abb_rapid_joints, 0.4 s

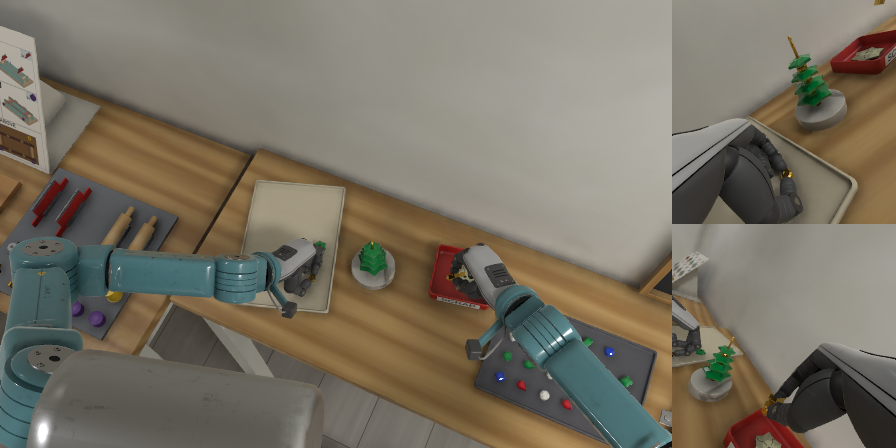R joints 67 51 -87 107 53 -21 35, 490 -93 1021, 11 41 -91, 75 56 34, 0, tips 16 38 124, 16 55 125, 6 45 62. L joints 41 49 -75 115 14 -58 81, 420 153 900, 1 -21 -98, -100 2 -2, 3, tips 17 -34 106, 18 -60 108, 6 -43 74. Torso joints 416. Base. Camera 68 -161 2038, 37 25 -89, 45 -89 -7
T_ROB_R: MoveAbsJ [67.0,50.8,-86.8,106.7,52.7,-20.6,35.3], vmax, fine, tool0;
T_ROB_R: g_MoveTo 0.0;
T_ROB_R: Set_thumb [15.5,37.7,124.2];
T_ROB_R: Set_index [16.2,55.0,125.0];
T_ROB_R: Set_middle [6.2,44.7,62.5];
T_ROB_L: MoveAbsJ [41.1,48.7,-75.3,115.4,14.3,-58.0,81.0], vmax, fine, tool0;
T_ROB_L: g_MoveTo 3.0;
T_ROB_L: Set_thumb [17.5,-33.6,106.2];
T_ROB_L: Set_index [18.1,-59.9,107.6];
T_ROB_L: Set_middle [6.5,-43.3,73.9];
Set_torso [416.3];
Set_base [0.0,0.0,0.0];

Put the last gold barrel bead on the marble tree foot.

T_ROB_R: g_MoveTo 0.6;
T_ROB_R: Set_thumb [16.7,46.3,121.7];
T_ROB_R: Set_index [17.6,46.0,121.9];
T_ROB_R: Set_middle [6.2,44.8,62.5];
T_ROB_L: MoveAbsJ [41.5,49.2,-75.0,116.6,14.9,-58.9,80.8], vmax, fine, tool0;
T_ROB_L: g_MoveTo 0.6;
T_ROB_L: Set_thumb [18.0,-35.9,105.3];
T_ROB_L: Set_index [19.3,-55.0,106.2];
T_ROB_L: Set_middle [6.5,-43.4,68.7];
